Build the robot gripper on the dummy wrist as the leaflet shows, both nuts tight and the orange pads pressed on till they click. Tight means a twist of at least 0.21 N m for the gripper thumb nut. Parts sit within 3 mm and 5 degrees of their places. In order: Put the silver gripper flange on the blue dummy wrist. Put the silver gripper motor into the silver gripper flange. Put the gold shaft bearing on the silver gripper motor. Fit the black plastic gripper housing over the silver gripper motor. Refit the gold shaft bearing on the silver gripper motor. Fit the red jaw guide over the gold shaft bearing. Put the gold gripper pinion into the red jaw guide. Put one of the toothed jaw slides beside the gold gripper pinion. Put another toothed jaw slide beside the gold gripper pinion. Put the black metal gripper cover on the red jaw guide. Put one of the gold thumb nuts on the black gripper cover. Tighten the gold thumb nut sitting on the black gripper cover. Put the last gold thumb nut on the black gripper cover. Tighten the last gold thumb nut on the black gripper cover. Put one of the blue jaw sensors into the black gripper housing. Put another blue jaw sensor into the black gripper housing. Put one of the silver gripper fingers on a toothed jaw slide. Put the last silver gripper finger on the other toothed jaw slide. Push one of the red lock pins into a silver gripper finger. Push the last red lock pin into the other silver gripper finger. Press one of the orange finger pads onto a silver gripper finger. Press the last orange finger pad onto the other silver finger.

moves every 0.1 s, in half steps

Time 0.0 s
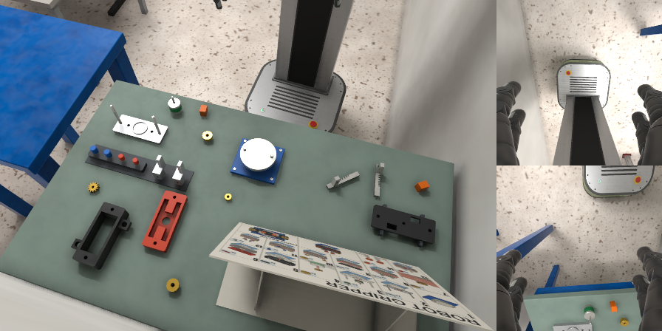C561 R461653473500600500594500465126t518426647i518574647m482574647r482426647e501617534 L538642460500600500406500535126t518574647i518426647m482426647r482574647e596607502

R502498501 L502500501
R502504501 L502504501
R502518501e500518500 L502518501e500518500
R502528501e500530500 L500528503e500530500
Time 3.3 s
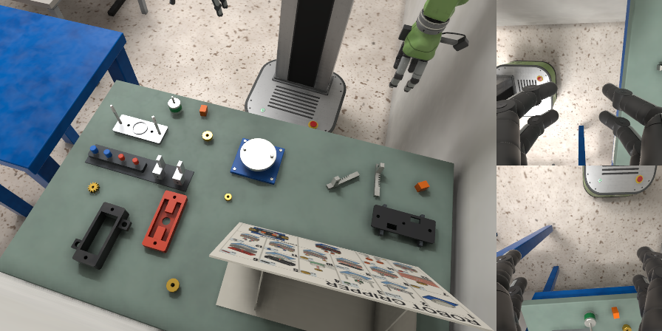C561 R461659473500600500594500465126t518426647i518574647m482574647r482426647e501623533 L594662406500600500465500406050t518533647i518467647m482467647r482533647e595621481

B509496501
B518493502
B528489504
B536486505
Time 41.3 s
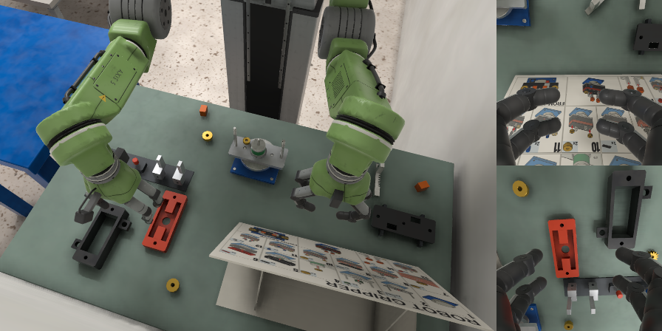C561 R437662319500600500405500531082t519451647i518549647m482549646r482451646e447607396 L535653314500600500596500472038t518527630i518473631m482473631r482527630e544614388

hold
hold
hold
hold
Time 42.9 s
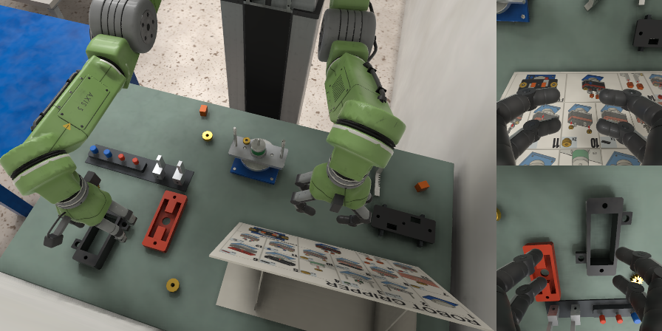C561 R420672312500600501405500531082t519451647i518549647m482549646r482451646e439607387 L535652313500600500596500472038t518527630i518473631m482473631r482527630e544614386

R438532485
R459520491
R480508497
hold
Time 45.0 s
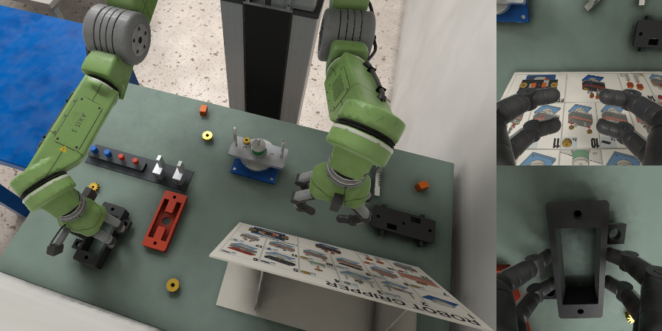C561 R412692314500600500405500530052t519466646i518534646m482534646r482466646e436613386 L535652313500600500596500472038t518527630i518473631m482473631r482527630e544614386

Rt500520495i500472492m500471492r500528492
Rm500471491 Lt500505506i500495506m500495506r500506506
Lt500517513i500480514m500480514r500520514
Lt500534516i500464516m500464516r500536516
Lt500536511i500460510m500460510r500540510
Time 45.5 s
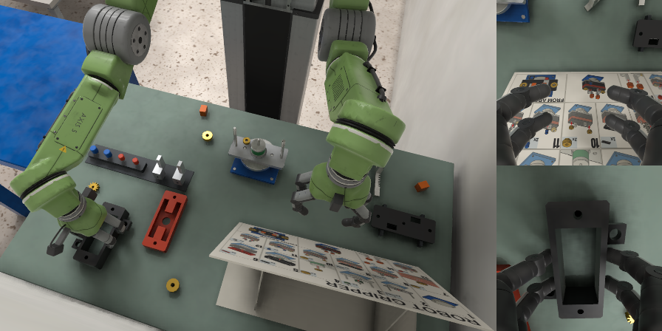C561 R412692314500600500405500530052t519466646i518534646m482534646r482466646e436613386 L535652313500600500596500472073t518544643i518454644m482454644r482546644e544614386

Lt500529503r500527503
Lt500515499i500487499m500487499r500513499
Lt500507499
hold
R502494501t500518495i500473493m500472492r500526493 Lr500501500
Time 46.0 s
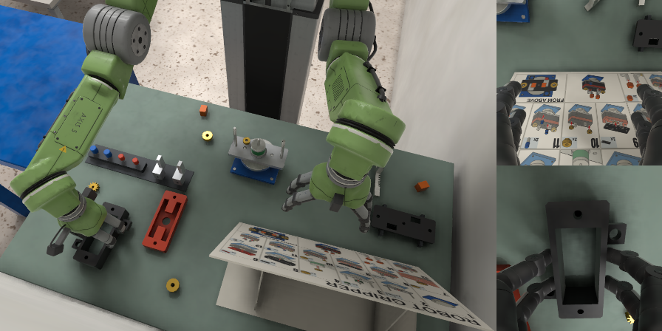C561 R412692314500600500405500530052t519466646i518534646m482534646r482466646e436613386 L535652313500600500596500472126t518574647i518426647m482426647r482573646e544614386

R503476502t500516496i500476494m500475494r500524494
R509454507500504500500t500515497i500478495m500477495r500522495
R532434520500516500500t500514497i500479495m500478495r500521495
R558418533500528500500t500513497i500480496m500479495r500520496
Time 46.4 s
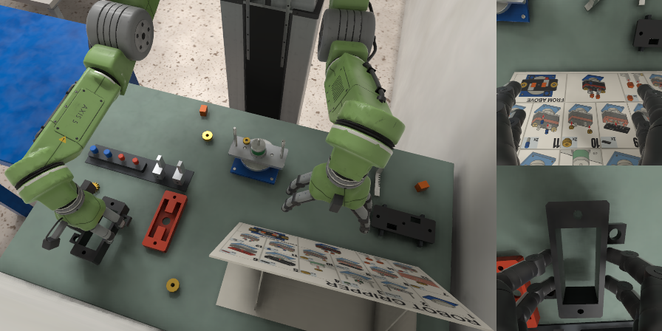C561 R415683316500600500406500535052t519466646i518534646m482534646r482466646e438613390 L534652313500600500596500472126t518574647i518426647m482426647r482574646e544614386

R572408541500534500500i500481496r500519496
R580404544503538500500m500480495
R586410546503540500500
R590418547503544500500
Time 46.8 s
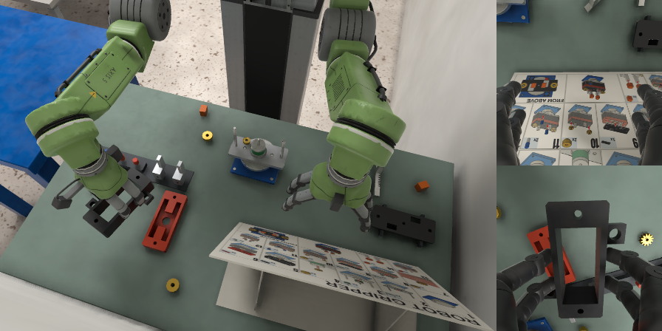C561 R432663325499600499420500560052t519466646i518534646m482534646r482466646e446611402 L535652313500600500596500472126t518574647i518426647m482426647r482574646e544614386

R599436555504548498500
R609456559502552497500
R613476563501554498500
R618490564503556500500
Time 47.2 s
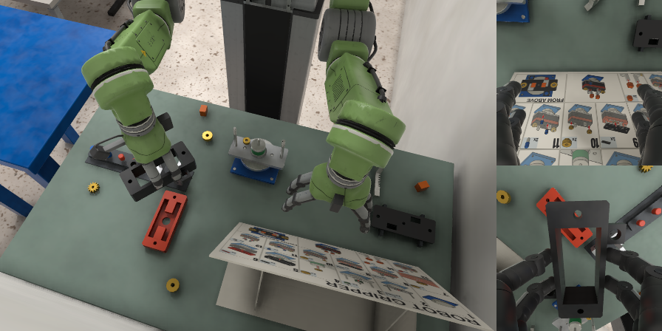C561 R458653340499600499453500588052t519466646i518534646m482534646r482466646e454612415 L535652313500600500596500472126t518574647i518426647m482426647r482574646e544614386

R618500564504556498500e524506541
R616504565502556497500e518500539
R616508565501556498500e516504535
R615510564501556498500e516508525
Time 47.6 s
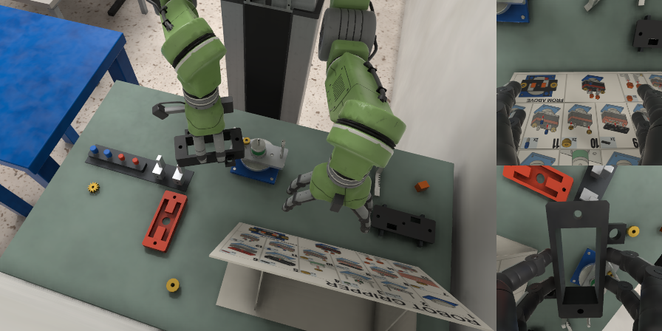C561 R480654352499600500489500599052t519466646i518534646m482534646r482466646e457613422 L535652313500600500596500472126t518574647i518426647m482426647r482574646e544614386

R607512561502554497500e515506517
R598512556502548497500e515504509
R574510542501536498500
R549506528501524498500
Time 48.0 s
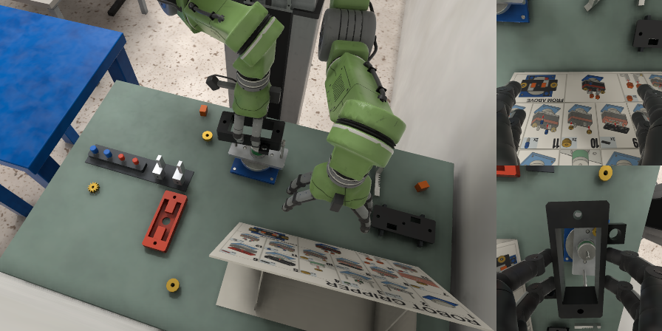C561 R501656363499600500523500597052t519466646i518534646m482534646r482466646e460615425 L535652313500600500596500472126t518574647i518426647m482426647r482574646e544614386

R525502517501512498500
hold
hold
hold
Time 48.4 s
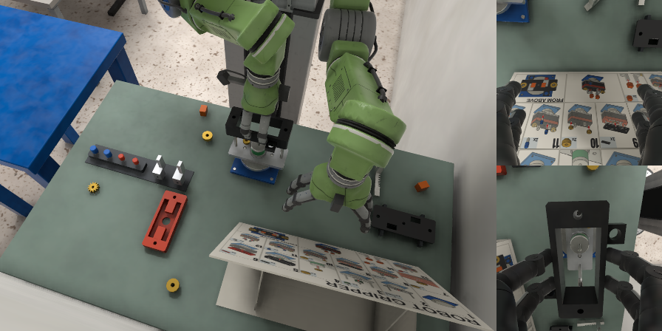C561 R504657365499600501529499596052t519466646i518534646m482534646r482466646e461615425 L535652313500600500596500472126t518574647i518426647m482426647r482574646e544614386

hold
hold
R500502503
R500506503
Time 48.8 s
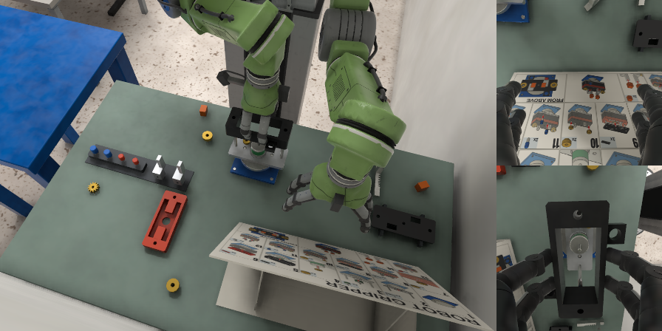C561 R504657365500600501528499596052t519466646i518534646m482534646r482466646e461616425 L535652313500600500596500472126t518574647i518426647m482426647r482574646e544614386

R499508504
R499508504498502499500
R499508504
R499510502500500500500
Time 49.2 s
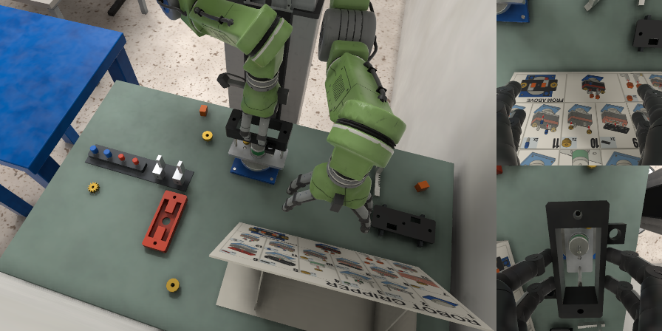C561 R504660365500600500529500596052t519466646i518534646m482534646r482466646e460617426 L535652313500600500596500472126t518574647i518426647m482426647r482574646e544614386

R499508502
R500508503
hold
hold
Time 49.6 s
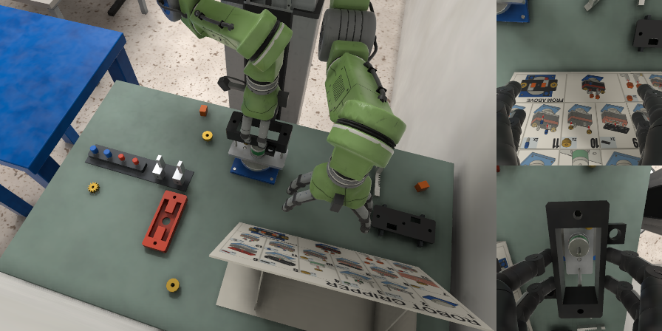C561 R504661365500600501529499596052t519466646i518534646m482534646r482466646e460618425 L535652313500600500596500472126t518574647i518426647m482426647r482574646e544614386

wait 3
R498498503
hold
R499498502
hold
hold
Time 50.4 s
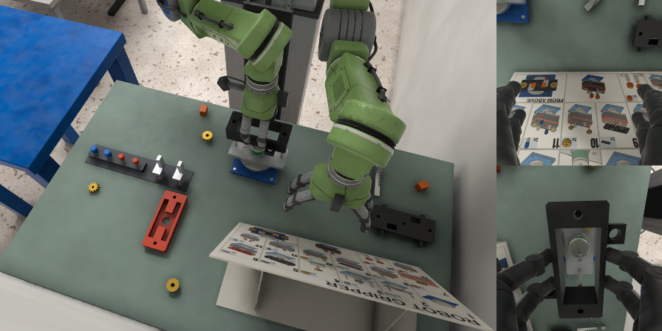C561 R504661365500600501529499596052t519466646i518534646m482534646r482466646e460618426 L535652313500600500596500472126t518574647i518426647m482426647r482574646e544614386

R499516502
R499536502
R499546502
R498546503
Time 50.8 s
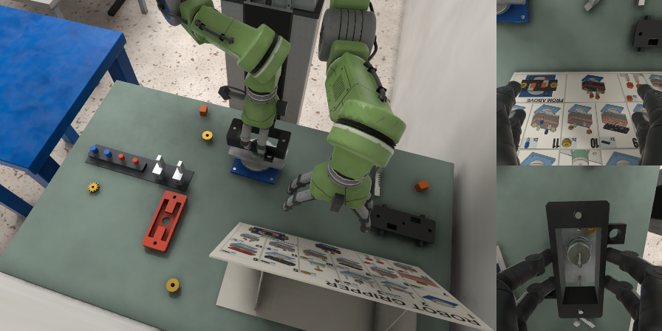C561 R504669365500600501529499596052t519466646i518534646m482534646r482466646e460622426 L535652313500600500596500472126t518574647i518426647m482426647r482574646e544614386

R499546504
R500546503
R499534502
R498520503
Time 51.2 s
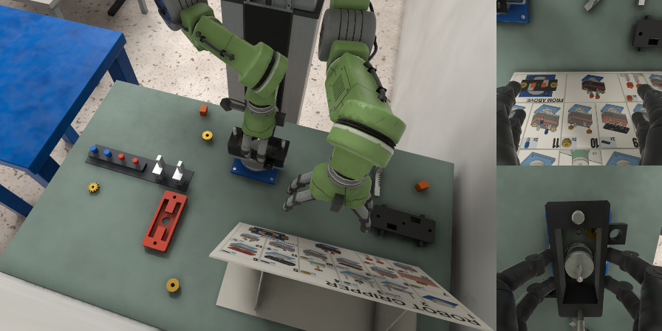C561 R504678365500600501529499596052t519466646i518534646m482534646r482466646e460626427 L535652313500600500596500472126t518574647i518426647m482426647r482574646e544614386

R498512503
hold
R498510503
Ri500481496m500480496r500520495
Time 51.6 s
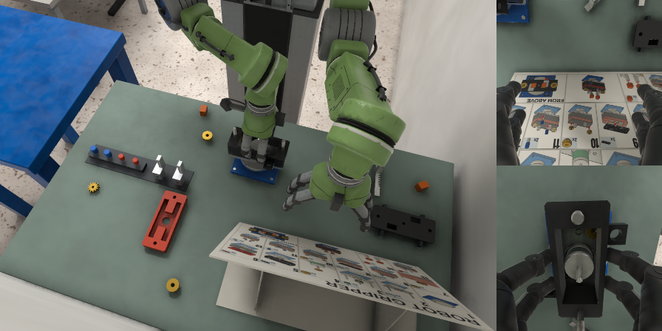C561 R504678365500600501529499596052t519466646i518534646m482534646r482466646e460626427 L535652313500600500596500472126t518574647i518426647m482426647r482574646e544614386

hold
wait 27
R498500503
R498488503
R498472503
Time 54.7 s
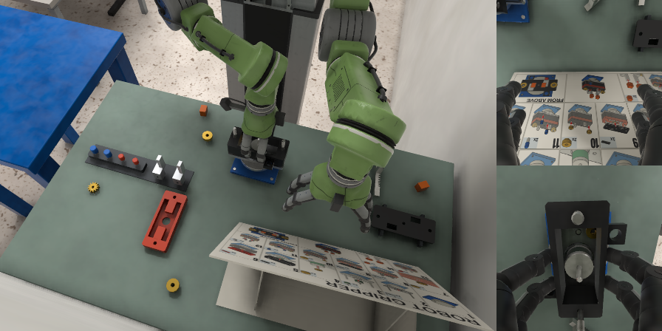C561 R504677365500600501529499596052t519466646i518534646m482534646r482466646e459626427 L535652313500600500596500472126t518574647i518426647m482426647r482574646e544614386

R499458502
R500454503t499514497i500480496m500479495r500521495
R500452503
R500452503
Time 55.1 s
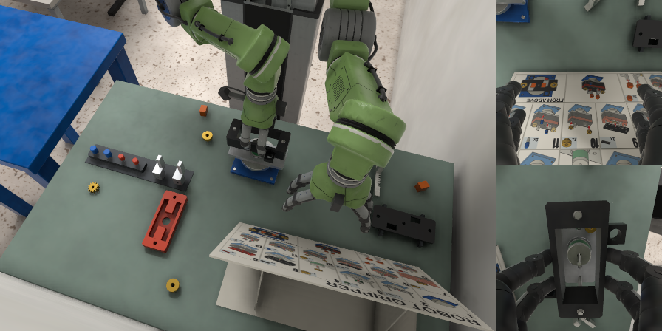C561 R504667365500600500529500596052t518466646i518534646m482534646r482466646e460622426 L535652313500600500596500472126t518574647i518426647m482426647r482574646e544614386

R499452502
R499452502
R500454503
R500460503
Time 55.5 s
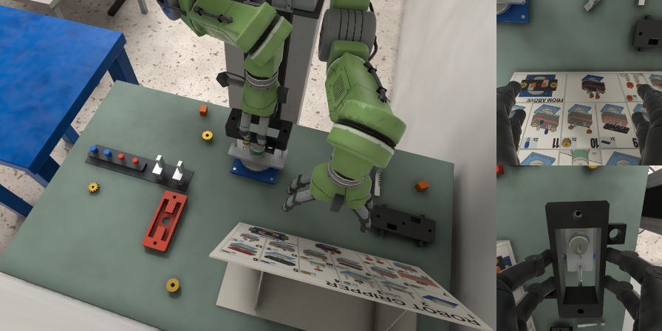C561 R504657365500600500529500596052t518466646i518534646m482534646r482466646e461617425 L535652313500600500596500472126t518574647i518426647m482426647r482574646e544614386

R494472501e500476500
R471484495
R443496489
R412500482
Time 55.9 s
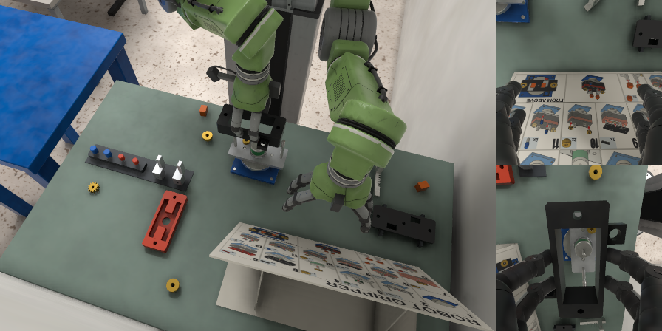C561 R498653364500600500529499596052t518466646i518534646m482534646r482466646e459613426 L535652313500600500596500472126t518574647i518426647m482426647r482574646e544614386

R390500478
R380500475
R378502474
R378502474
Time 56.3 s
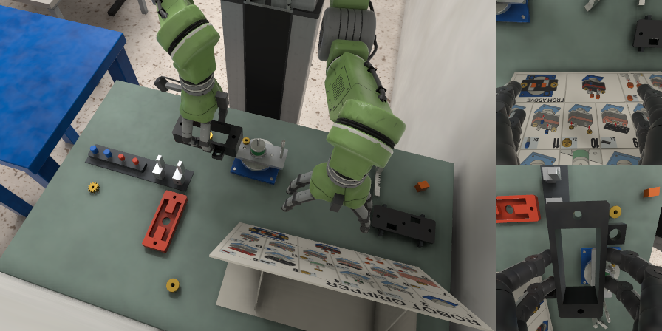C561 R472654358501600501529499596052t518466646i518534646m482534646r482466646e454612429 L535652313500600500596500472126t518574647i518426647m482426647r482574646e544614386

R381502473
R390502475499498502500
R400502478
R425502485
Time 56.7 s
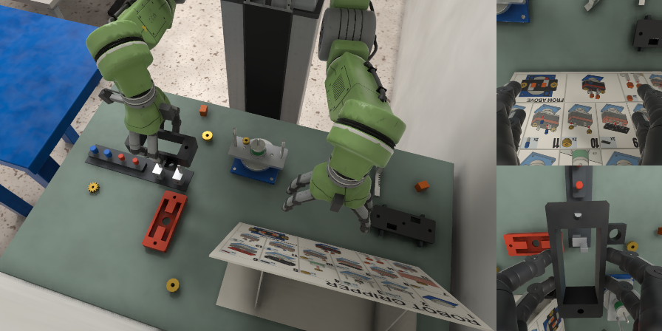C561 R448655352502600501528499596052t518466646i518534646m482534646r482466646e452611426 L535652313500600500596500472126t518574647i518426647m482426647r482574646e544614386

R452502490
R477500497
hold
hold
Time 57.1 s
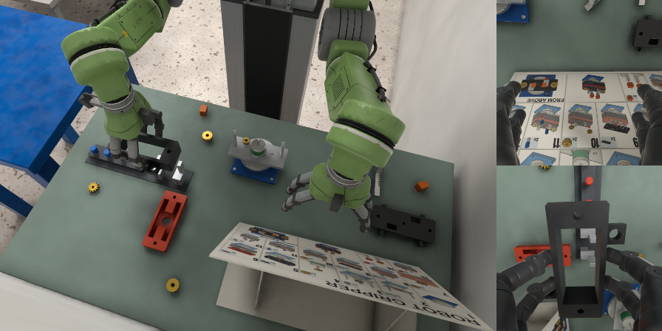C561 R441655350501600501528499596052t518466646i518534646m482534646r482466646e451611424 L535652313500600500596500472126t518574647i518426647m482426647r482574646e544614386

hold
R500498500499500502500
hold
hold
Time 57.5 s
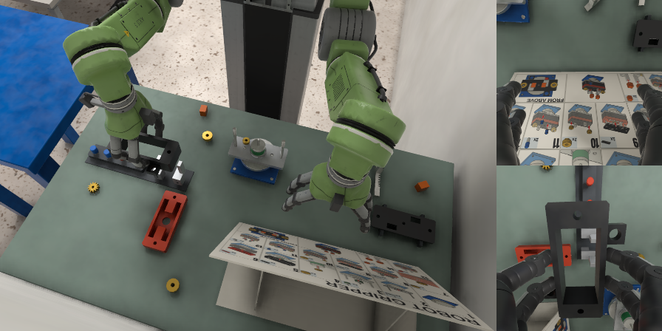C561 R442655350500600500528500596052t518466646i518534646m482534646r482466646e451611424 L535652313500600500596500472126t518574647i518426647m482426647r482574646e544614386

R500498503
hold
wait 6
B496500500
B484500500
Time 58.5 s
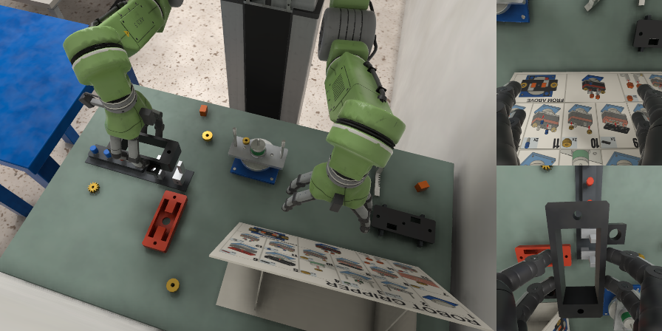C561 R442655350500600500528500596052t518466646i518534646m482534646r482466646e451611425 L535653313500600500596500472126t518574647i518426647m482426647r482574646e544614387

B468499500
B457498500
Rt501514497i499481496m499479495r499520495 B453498500
B457499500
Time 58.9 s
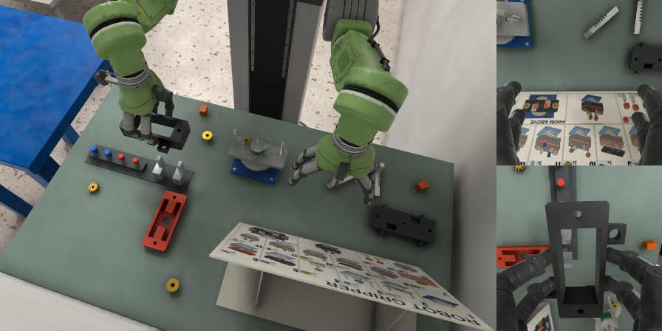C561 R446655367500600500528500596052t518466646i518534646m482534646r482466646e455611442 L539652331500600500596500472126t518574647i518426647m482426647r482574646e549614404

B469500500
B486500500
hold
hold
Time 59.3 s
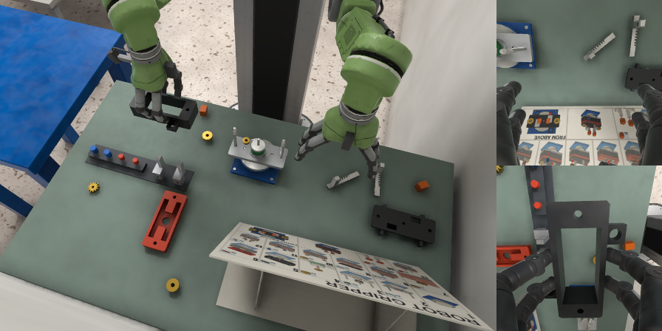C561 R449655376500600499528501596052t519466646i518534646m482534646r482466646e458611449 L542652339500600500596500472126t518574647i518426647m482426647r482574646e551614410

hold
hold
hold
hold
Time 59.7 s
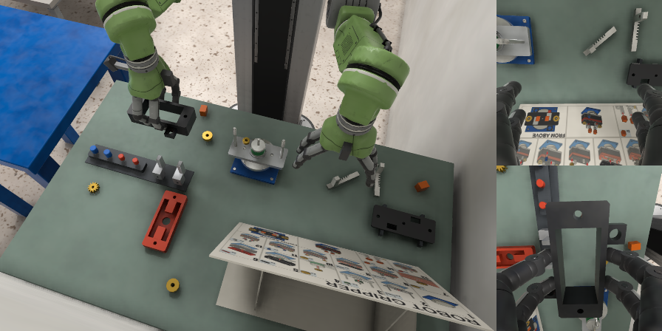C561 R448655374500600500528500596052t519466646i518534646m482534646r482466646e458611449 L541652338500600500596500472126t518574647i518426647m482426647r482574646e551614411

hold
hold
hold
Lt500498500i500502500m500502500r500497500
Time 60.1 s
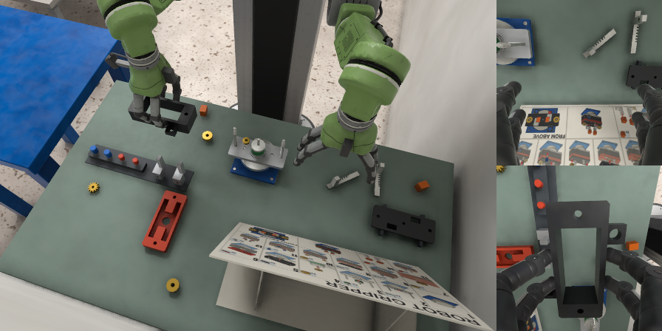C561 R448655374500600500528500596052t519466646i518534646m482534646r482466646e458611449 L542653338500600500596500472126t518574647i518426647m482426647r482574646e551614411

Lt500492500i500508500m500508500r500492500
Lt500488500i500512500m500512500r500488500
Lt500489500i500511500m500511500r500488500
Lt500492500i500511500m500510500r500488500
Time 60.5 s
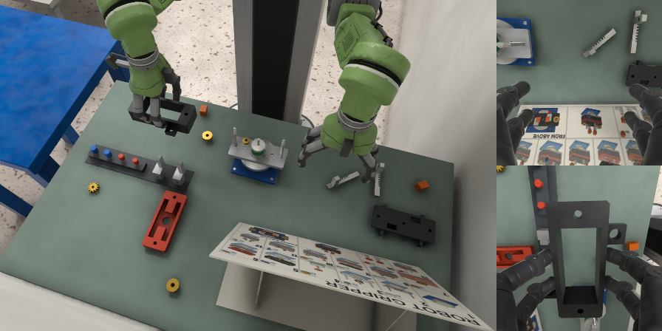C561 R449655375500600500528500596052t519466646i518534646m482534646r482466646e458611449 L542652338500600500596500472108t518562647i518438647m482438647r482562647e551614411

Lt500494500i500511500m500511500r500488500
Lt500495500i500511500m500511500r500488500
Lt500495500i500511500m500510500r500488500
Lt500493500i500511497m500511498r500488495
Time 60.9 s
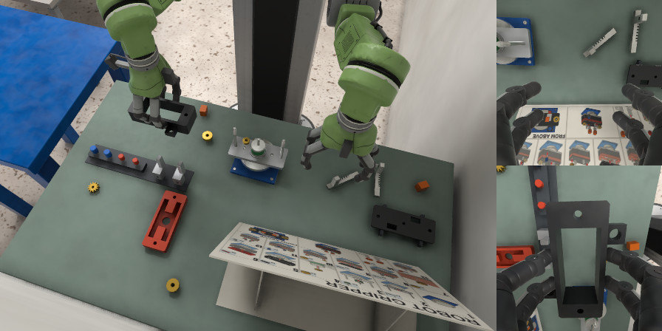C561 R448655374500600500528500596052t519466646i518534646m482534646r482466646e458611449 L541653338500600500596500472089t518555647i518450647m482450647r482548647e551614411

Lt500492500i500511493m500511494r500488490
Lt500491500i500512487m500512489r500488485
Lt500491496i500512486m500512485r500489488
Lt500491493i500511490m500511489r500490493
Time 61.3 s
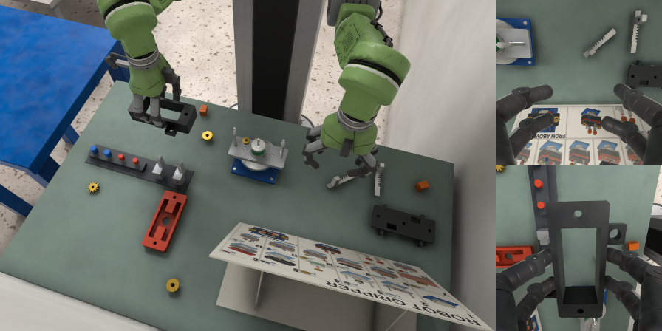C561 R448655375500600500528500596052t519466646i518534646m482534646r482466646e458611449 L542652338500600500596500472062t518545646i518466635m482465637r482532633e551614411

Lt500492490i500510496m500510494r500491498
Lt500489487i500504499m500508498r500496499
Lt500489490i500505500m500505500r500496500
Lt500491494m500503500
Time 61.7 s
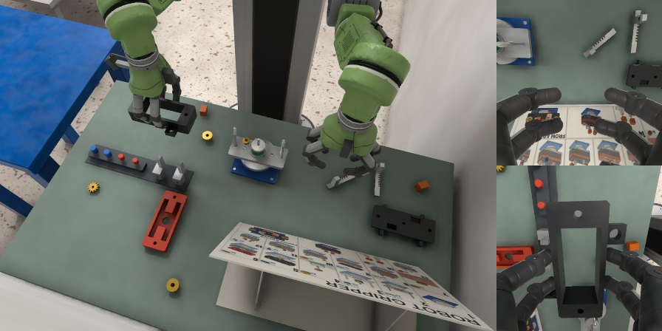C561 R448655374500600500528500596052t519466646i518534646m482534646r482466646e458611449 L542652338500600500596500472041t518531633i518474631m482475631r482525631e551614411

Lt500494498
Lt500495500
Lt500506503i500503499m500503499r500497499
L499498502t500497500i500501500m500501500r500500499
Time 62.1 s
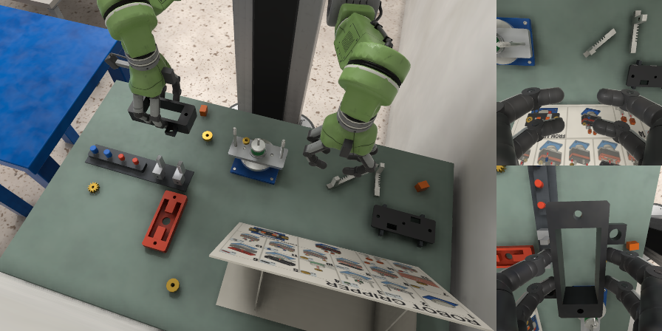C561 R448655374500600500528500596052t519466646i518534646m482534646r482466646e458611449 L542652338500600500596500472033t518526631i518477631m482477631r482523631e551614411

L485498506500490500500t500497499r500501500
L466498511500478500500i500499500m500499500r500501500e492498504
Re500500500 L439500516500462500500e487492507
L416500523500448500500
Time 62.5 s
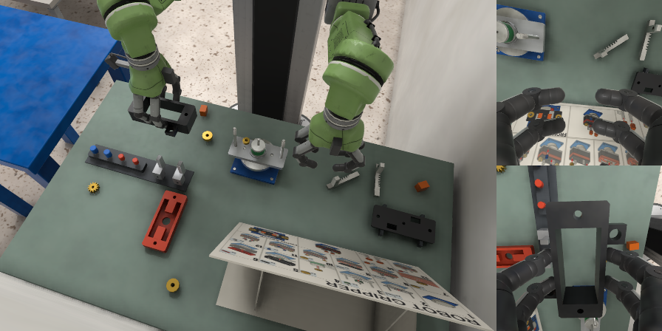C561 R449655374500600500528500596052t519466646i518534646m482534646r482466646e458611449 L534652340501600500599499488029t518523631i518477631m482477631r482523630e549613411

L403500531500440500500
L396504538499434502500
L399512551499432502500
L410522567500436503500
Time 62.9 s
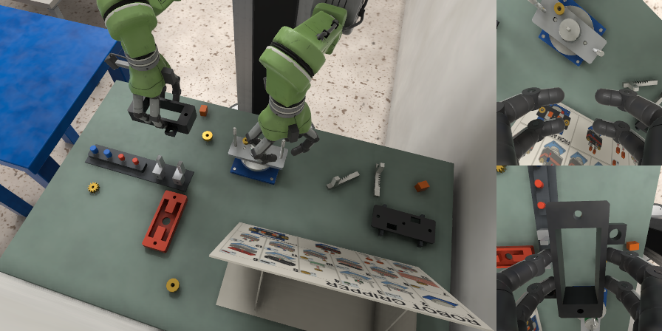C561 R448655374500600500528500596052t519466646i518534646m482534646r482466646e458611449 L512654348501600500593499536030t518523631i518477631m482477630r482523630e544618413

L426530582500442503500
L440536590500448503500
L452538587500454503500
L463534577502462501500
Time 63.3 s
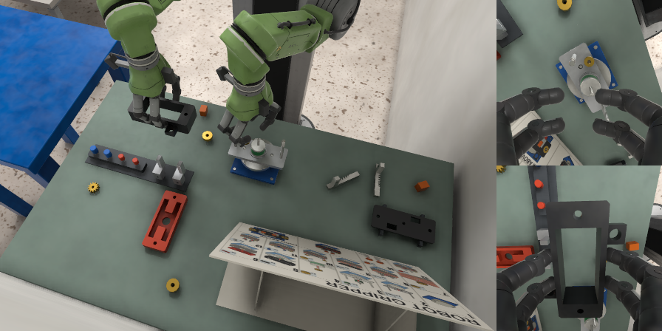C561 R448655375500600500528500596052t519466646i518534646m482534646r482466646e458611449 L497662366500600499571500570030t518523631i518477631m482477630r482523630e543627421

L473526558502474501500
L483518538502482501500
L492508519502490501500
L497502508
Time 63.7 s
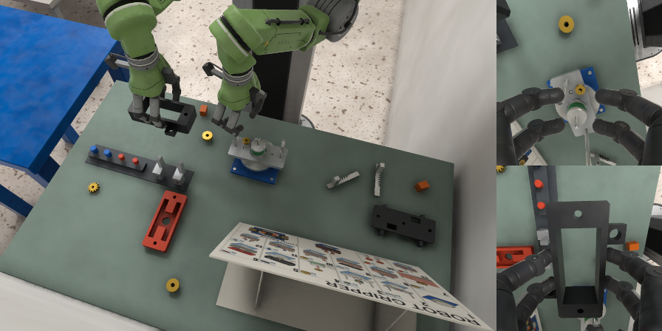C561 R448655374500600500528500596052t519466646i518534646m482534646r482466646e458611449 L492666374501600500560500580030t518523631i518477631m482477630r482523630e545631424

hold
hold
L502502501499490502500
L500508503499480502500e502504501
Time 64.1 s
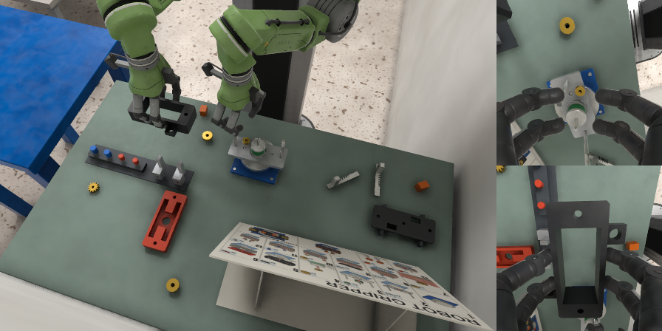C561 R448655375500600500528500596052t519466646i518534646m482534646r482466646e458611449 L492666375500600500557500582030t518523631i518477631m482477630r482523630e545632424

L500524503500484500500e506504505
L500540503500490500500e509508507
L500550503
L500552503
